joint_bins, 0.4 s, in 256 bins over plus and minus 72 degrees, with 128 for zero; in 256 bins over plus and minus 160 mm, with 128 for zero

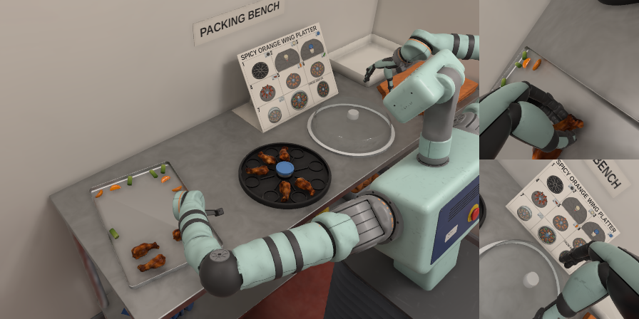R joints 53 114 -25 130 -108 74 -153, 423 -331 242, 0 0 -100, 100 0 0, 81, tips 13 -10 103, 18 89 104, 3 90 105. L joints 42 91 -48 104 96 -48 23, 494 396 18, -9 2 -100, -94 32 9, 16, tips 12 -25 105, 18 -54 105, 3 -54 106. Torso joints 208. Base. Camera -245 819 1024, 58 -48 -66, -64 -76 -1

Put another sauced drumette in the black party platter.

128 128 128 128 128 128 128 255 128 128 128 128 128 128 128 128 128 128 128 128 128 128 128 128 2 129 122 125 127 130 127 128 127 127 128 128 128 128
